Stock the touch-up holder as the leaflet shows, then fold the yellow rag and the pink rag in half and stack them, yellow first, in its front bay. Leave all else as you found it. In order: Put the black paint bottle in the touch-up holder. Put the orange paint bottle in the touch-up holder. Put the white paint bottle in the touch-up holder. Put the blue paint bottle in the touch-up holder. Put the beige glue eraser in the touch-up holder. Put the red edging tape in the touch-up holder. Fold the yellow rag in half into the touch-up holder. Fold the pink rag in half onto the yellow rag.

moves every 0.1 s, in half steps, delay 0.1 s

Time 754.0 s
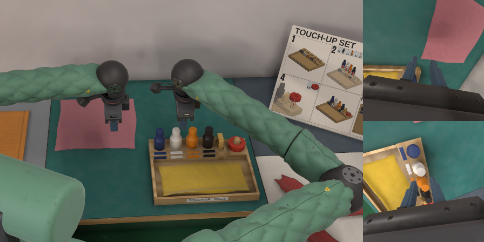C541 R515795592498597523491477597029e609759496 L465795587498597523491477597029e347743531

R423498560489502498500e414504589 L422498563489502498500
R423498560489502498505e411504584 L421498562489500498505
R423498560489502498500 L423498560489500498500
R423498560489500498500 L424500562489502498500
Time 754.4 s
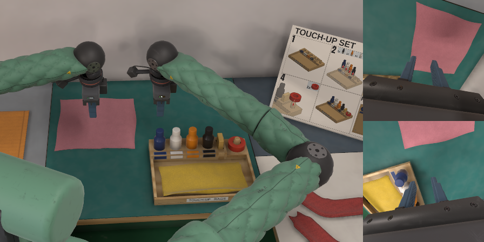C541 R498795606499599513491487599034e591759515 L448795602499599513491486599034e339744529

R423508560490500500500 L422508563489502498500
R428522557490502500503 L427522560490500500503
R439546548492502499500 L440546550490500500500
R452568536494500499500 L453566538493500500500
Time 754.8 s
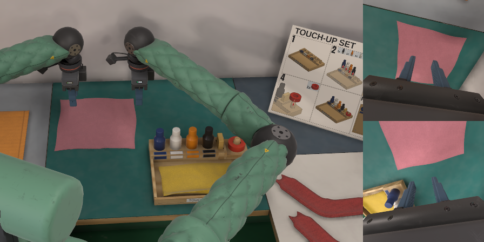C541 R481798620499600504492496600037e571760530 L432798616500600504492496600037e337747529

R471586522497500500500 L471586522497500500500
R486592508 L484592509
R496578501 L493578500
R498558497 L499556498
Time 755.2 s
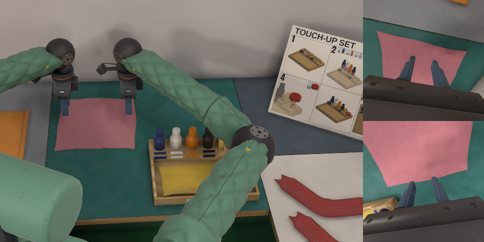C541 R474816626500600500492500600037e562768534 L425816622500600500492500600037e338756529

R498530497 L498530497
R499506498500500500500
R499496498 L499496498500500500500
L500496497
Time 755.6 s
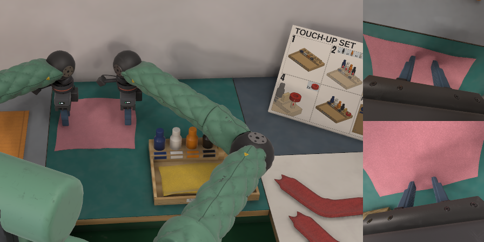C541 R474825626500600500492500600037e562772534 L424825622500600501492499600037e337760529

R499500498 L500498497
R499510498 L498508497
R497520500499498498500 L498518494
R499516498 L498516494498498501500
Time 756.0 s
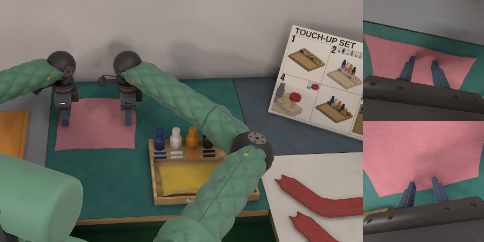C541 R474826626499600500492500600037e562772534 L425825622500600500492500600037e338761529

R498506497 L498508497
R498506497 L499504498500500500500
R498504497 L499506498
R498504497500500500500
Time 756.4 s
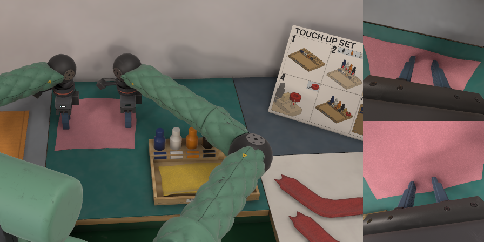C541 R474828627500600500492500600037e561773534 L424828622499600500492500600037e338762529

R498502497500500500495 L499504498499500498495
hold
R498504497 L499504498500500500500
L499504496500500500495
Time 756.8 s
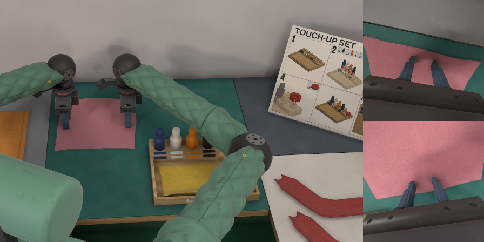C541 R474828627500600500492500600037e561773534 L424828622500600500492500600037e339762529

R499502496
L499502496500500500495
R499502498500500500495
L498502497500500500495
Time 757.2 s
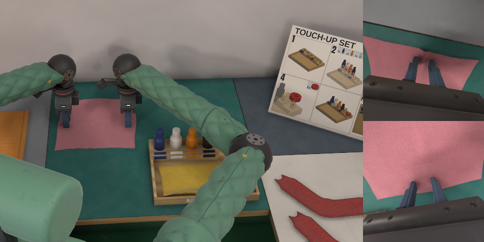C541 R474828627500600500492500600033e561773534 L425828622500600500492500600024e338762529

R498500497500500500495
L499504498499500498495
R498502497500500500495
L498502497500500500496
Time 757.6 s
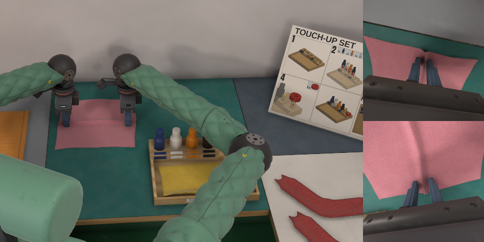C541 R474828627500600500492500600024e561773534 L425828622500600500492500600015e339762529

R500502497500500500495
L498504497500500500497
R500502497500500500495
L498502497500500500497
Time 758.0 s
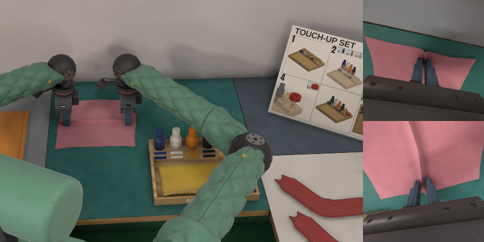C541 R474828627500600500492500600015e561773534 L424828622500600500492500600007e338762529

R499502498500500500497
L498504497
R499502496500500500497
L498504497500500500497
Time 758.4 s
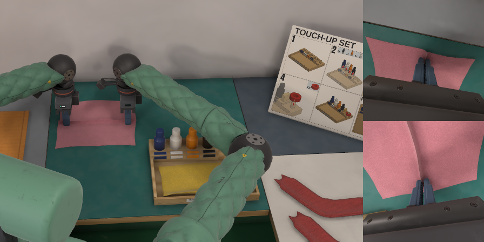C541 R474828627500600500492500600005e561773534 L425828622500600500492500600003e338762529

R499500496 L498500497
R499488496 L498490497
R498480497 L498480497500500500505
R499480498500500500505
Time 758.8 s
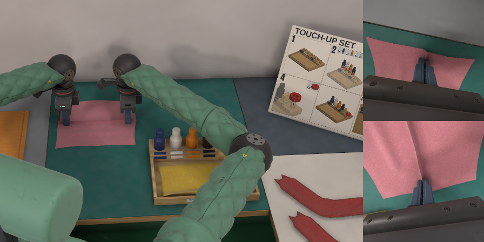C541 R474827627500600500492500600002e561773534 L424828622500600500492500600002e338762529

L499490496
hold
hold
hold
